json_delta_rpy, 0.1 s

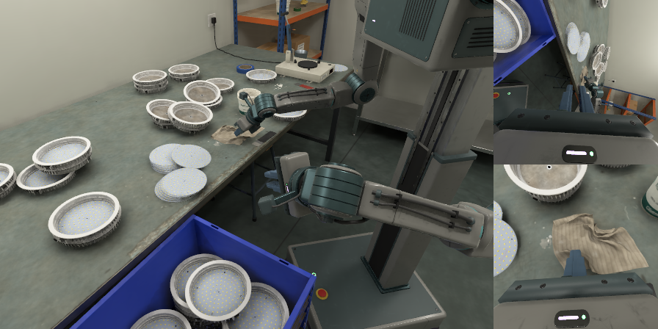R 446 -401 788, 41 -50 -77, -77 -64 0, 0. L 462 172 1003, 24 -83 -51, 10 -50 86, 12. Camera 607 657 1412, -15 -79 -59, -98 19 -1

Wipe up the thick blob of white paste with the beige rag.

{"right": {"position": {"x": -0.2, "y": 0.0, "z": -5.0}}}
